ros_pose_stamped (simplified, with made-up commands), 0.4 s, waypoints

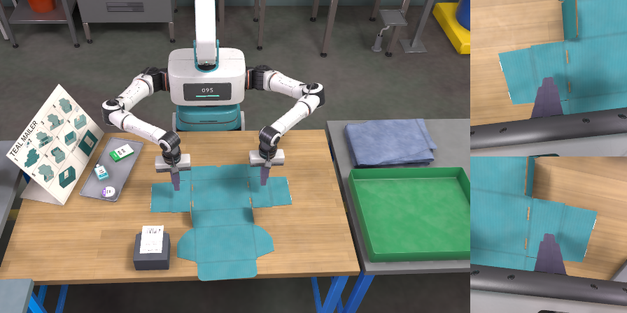R 525 -131 70, 0 3 -100, 4 -100 -3, 0. L 512 216 71, 1 -2 -100, 5 -100 2, 0. Base. Camera 1663 7 1491, -67 5 -74, 5 100 2
right_pose: {position: {x: 0.5254, y: -0.1306, z: 0.0701}, orientation: {x: -1.000, y: -0.019, z: -0.003, w: 0.014}}
right_gripper: {position: 0.0000}
left_pose: {position: {x: 0.5119, y: 0.2160, z: 0.0707}, orientation: {x: 1.000, y: 0.023, z: 0.003, w: 0.011}}
left_gripper: {position: 0.0000}
base: {forward: 0.0000, left: 0.0000, turn_left: 0.000}

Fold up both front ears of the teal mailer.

right_pose: {position: {x: 0.4426, y: -0.1634, z: 0.0487}, orientation: {x: -1.000, y: -0.018, z: 0.001, w: 0.008}}
left_pose: {position: {x: 0.4266, y: 0.2424, z: 0.0493}, orientation: {x: 1.000, y: 0.023, z: -0.001, w: 0.004}}
left_gripper: {position: 0.0004}
base: {forward: 0.0001, left: 0.0000, turn_left: 0.000}
